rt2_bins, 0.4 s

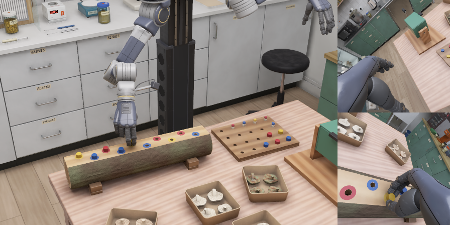R 513 -521 989, 0 0 -100, 89 -45 0, 12, tips 15 32 124, 24 59 125, 6 59 125, -10 42 58, -22 41 52. L 458 319 1237, 0 0 -100, -100 0 0, 96, tips 15 12 123, 21 -106 124, 4 -106 125, -13 -107 122, -28 -104 102. Base. Camera 1801 -1053 1915, -76 40 -51, 47 88 -1

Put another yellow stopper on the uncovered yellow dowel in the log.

0 128 128 127 128 128 128 255 127 125 129 128 129 128 128 130 129 128 128 128 128 128 128 128 128 128 128 128 128 0 128 128 128 128 128 128 128 128 128 128 128 128 128 128 128 128 128 128
